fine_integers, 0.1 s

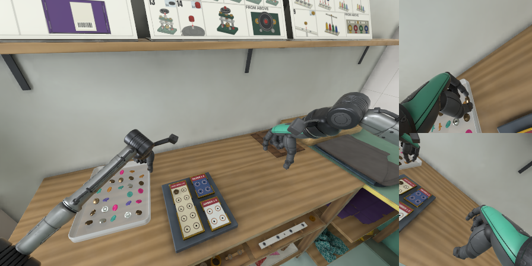R 491 -288 200, 0 -1 -100, 97 26 0, 49, tips 15 3 125, 15 91 125, 6 43 74, -10 40 66, -22 39 60. L 618 135 64, 1 0 -100, -95 -31 -1, 8, tips 15 -30 125, 15 -61 125, 7 -44 72, -10 -40 64, -21 -39 58. Base. Head -6 26. Camera 145 -10 521, 83 -9 -54, -10 -99 1
49076,-28804,20043,19069,24938,-109,4927,1529,285,12464,1488,9080,12507,633,4343,7391,-975,4000,6609,-2159,3875,5983,61844,13519,6435,-25344,18462,-91,761,1467,-2972,12482,1546,-6084,12522,651,-4382,7213,-972,-3991,6439,-2145,-3943,5817,0,0,0,-1047,4547

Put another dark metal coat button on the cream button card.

49051,-28790,20083,19067,24930,-109,4960,1532,273,12463,1493,9121,12503,635,4350,7328,-979,4035,6547,-2122,3922,5950,58226,8507,6750,-22594,21820,43,472,1497,-3112,12434,1539,-5948,12489,643,-4355,7242,-977,-3998,6420,-2124,-3943,5813,3,6,-3,-1049,4549
